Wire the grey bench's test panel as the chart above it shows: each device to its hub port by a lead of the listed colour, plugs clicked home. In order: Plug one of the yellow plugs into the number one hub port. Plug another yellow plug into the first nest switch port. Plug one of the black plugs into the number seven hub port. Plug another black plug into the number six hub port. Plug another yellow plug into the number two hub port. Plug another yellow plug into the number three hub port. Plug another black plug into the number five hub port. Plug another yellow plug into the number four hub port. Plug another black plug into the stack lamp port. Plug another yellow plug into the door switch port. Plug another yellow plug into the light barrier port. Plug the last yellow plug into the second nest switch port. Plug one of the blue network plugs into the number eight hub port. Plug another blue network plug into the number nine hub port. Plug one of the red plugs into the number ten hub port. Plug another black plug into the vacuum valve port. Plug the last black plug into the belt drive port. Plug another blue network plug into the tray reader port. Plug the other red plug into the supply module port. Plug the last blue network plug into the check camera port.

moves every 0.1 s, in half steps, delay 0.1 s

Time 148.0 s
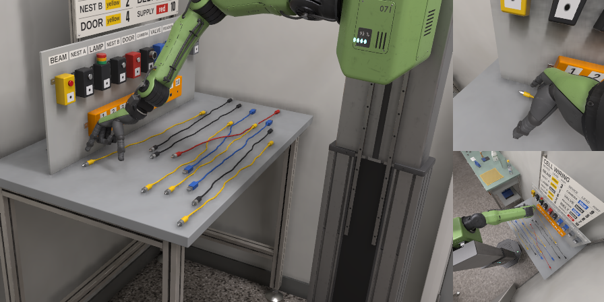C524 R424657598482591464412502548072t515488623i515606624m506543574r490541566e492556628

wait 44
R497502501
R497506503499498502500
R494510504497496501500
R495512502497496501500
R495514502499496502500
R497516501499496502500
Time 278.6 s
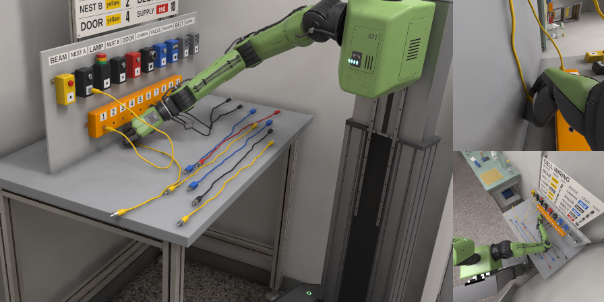C524 R433668644434569529455494411002t516534606i518559608m507543566r490541558e526601691

R516478491503494497500t503517490i504483489m500501498r500501498
R523466479506496496500t502512493i502487492m500501498
R521458465503498499500t502508496i502491495m500501498r500501498
R513454460498500499500r500501499
R501454458493500502500m500501499
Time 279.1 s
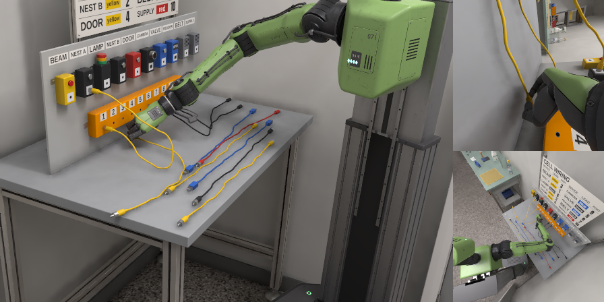C524 R437661639435570529458498409003t517534606i518559608m507545563r490542555e522590693

R493456457490500505500
R486458458487500506500
R483462464487500506500
R484472475488500504500
R485482484489500502500
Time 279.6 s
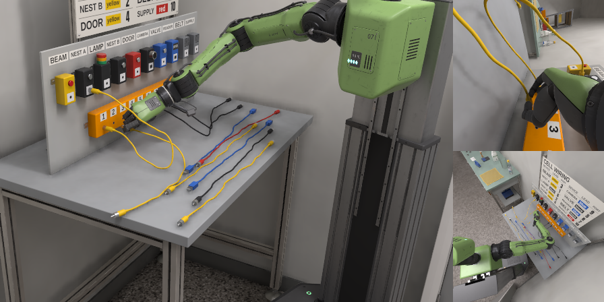C524 R434651629432570522458487410003t517534606i519559608m507545562r490543555e519589692

hold
R495496496
hold
hold
R495502502499498502500
